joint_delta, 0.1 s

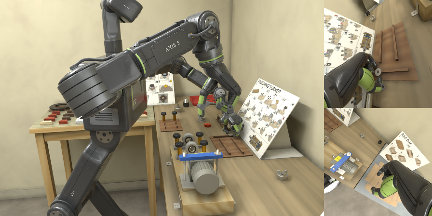R joints 125 68 -97 111 104 -94 27, 386 -300 1169, -33 -10 -94, 90 27 -34, 26, tips 15 18 124, 15 75 126, 7 44 74, -10 40 66, -22 39 60. L joints 81 70 -114 85 129 -32 -64, 464 376 829, 0 0 -100, -64 77 0, 19, tips 16 -23 106, 17 -70 107, 7 -43 74, -10 -40 66, -21 -39 59. Torso joints 451. Base. Camera 399 -996 1407, -20 94 -29, 98 19 -5

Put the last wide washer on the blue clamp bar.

Rt500500500i500500500m500500500r500500500l500500500 L500500500500499500500495t501495500i500505500m500500500r500499499l499500500
